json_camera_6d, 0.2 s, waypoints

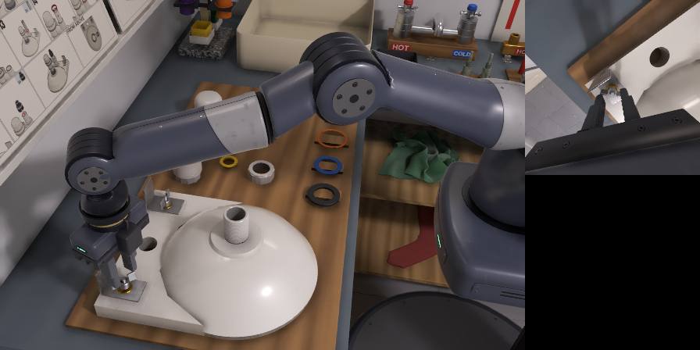R -222 152 817, -2 76 65, 49 -56 67, 28. Base. Camera 1494, 2 -76 -65
{"arm": {"position": [-0.222, 0.152, 0.817], "rotation": [-0.869, -0.336, 0.364, 0.495, -0.556, 0.668], "gripper": 0.028}, "base": [0.000, 0.000, 0.000]}

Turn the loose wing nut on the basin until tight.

{"arm": {"position": [-0.223, 0.152, 0.816], "rotation": [-0.999, -0.039, 0.016, 0.038, -0.648, 0.761], "gripper": 0.028}, "base": [0.000, 0.000, 0.000]}
